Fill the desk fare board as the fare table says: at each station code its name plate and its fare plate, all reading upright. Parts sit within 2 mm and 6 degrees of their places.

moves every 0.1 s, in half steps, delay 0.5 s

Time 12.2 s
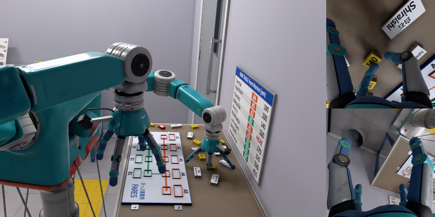C521 R482583376500600500533500594126t500427623i572500623m500572623r428500623e421539331 L549653484501600500474500404019t500517622i593500612m500485619r410500614e499582539

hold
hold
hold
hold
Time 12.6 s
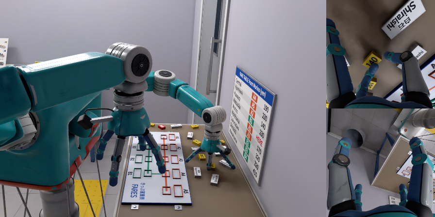C521 R482583376500600500533500594126t500427623i572500623m500572623r428500623e421539331 L549653484501600500474500404019t500517622i593500612m500485619r410500614e499582539

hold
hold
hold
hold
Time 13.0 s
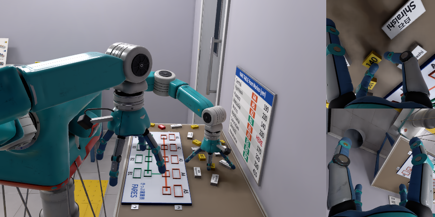C521 R482583376500600500533500594126t500427623i572500623m500572623r428500623e421539331 L549653484501600500474500404019t500517622i593500612m500485619r410500614e499582539

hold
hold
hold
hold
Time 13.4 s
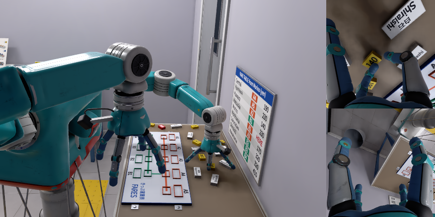C521 R482583376500600500533500594126t500427623i572500623m500572623r428500623e421539331 L549653484501600500474500404019t500517622i593500612m500485619r410500614e499582539

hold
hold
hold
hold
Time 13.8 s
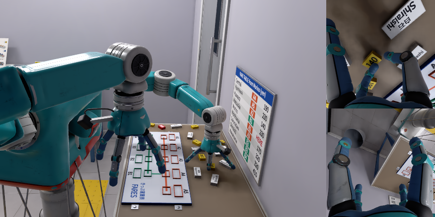C521 R482583376500600500533500594126t500427623i572500623m500572623r428500623e421539331 L549653484501600500474500404019t500517622i593500612m500485619r410500614e499582539

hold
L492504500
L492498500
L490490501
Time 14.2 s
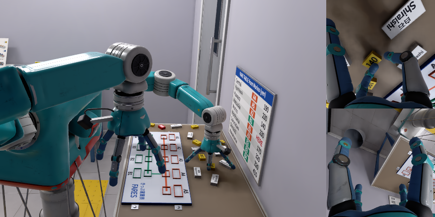C521 R482583376500600500533500594126t500427623i572500623m500572623r428500623e421539331 L549653484501600500474500404019t500517622i593500612m500485619r410500614e499582539

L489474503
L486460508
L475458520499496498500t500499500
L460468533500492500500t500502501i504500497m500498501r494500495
